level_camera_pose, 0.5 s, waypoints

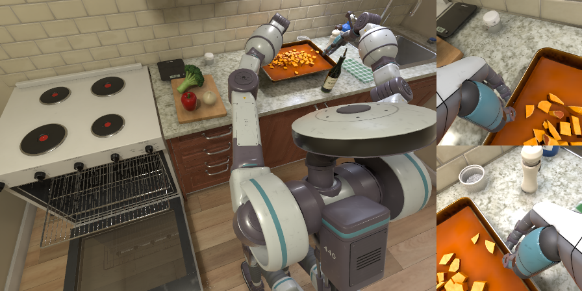R 679 631 1226, -63 78 -4, 48 43 77, 1, tips 22 54 151, 29 82 155, 5 69 155. L 260 636 1108, 32 94 10, 92 -28 -29, 0, tips 23 -57 150, 29 -83 155, 5 -68 155. Camera 1633, 1 79 61, 100 -1 0
R670658556437578496548543577001t500500500i500500500m500500500 L565659527532594510592472471000t500500500i500500500m500500500

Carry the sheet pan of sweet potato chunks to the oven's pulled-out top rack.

R665642553437577492543543579000t498507498i500488497m501491496 L565643519533594511592471475000t498496498i500512497m501507496
